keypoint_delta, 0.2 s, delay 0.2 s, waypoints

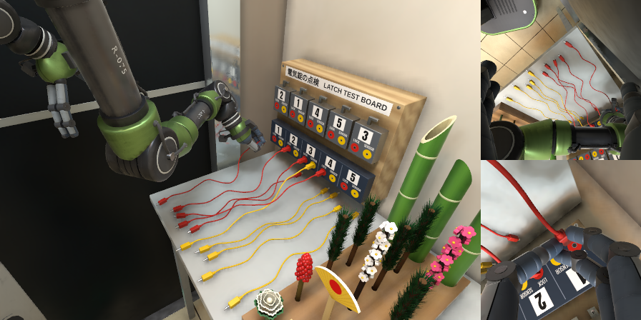R 66 470 804, 57 66 49, -20 -47 86, 0, tips 0 -7 144, 12 13 147, -12 -2 142. L -344 257 574, 21 97 9, 21 -13 97, 126, tips 0 75 145, 12 -74 147, -12 -74 147. Base. Camera 1370, 0 56 83, 100 0 0

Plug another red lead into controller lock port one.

R506498503499501500499501500t500510496i500480490m500497499 L499500499 B500500500
